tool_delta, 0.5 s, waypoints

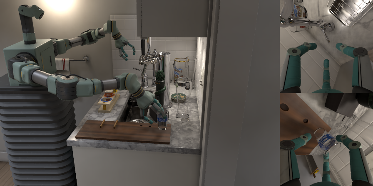R 84 594 1194, 61 79 7, 78 -62 9, 71, tips 0 -53 146, 33 19 151, -34 19 151. L -88 446 1845, 44 88 16, -44 37 -82, 60, tips 0 38 146, 33 -19 146, -32 -18 147. Base. Camera 678, -1 37 93, 100 2 0

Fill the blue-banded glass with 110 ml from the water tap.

R500500500500500500483t500499500i485493499m514494500 L500500500500500500501t500500500i500500500m500500500 B500500500
